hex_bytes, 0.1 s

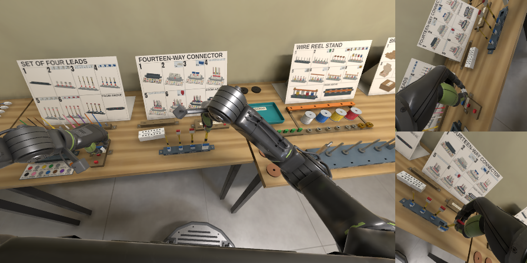R 36 428 350, 1 100 -1, -13 1 99, 3, tips 15 36 125, 23 54 125, 6 53 125, -10 43 56, -22 42 51. L -335 477 292, -22 97 12, -47 0 -88, 1, tips 16 -35 125, 16 -57 126, 7 -45 64, -10 -42 58, -22 -41 52. Base. Head 3 53. Camera 1420, 0 80 61, 100 0 0

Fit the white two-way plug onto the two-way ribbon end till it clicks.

8068308207F37EE800FFF800800800800800800800800800800800800800800800800800800800800800FE8800800800800800800800800800800800800800800800800800800800800
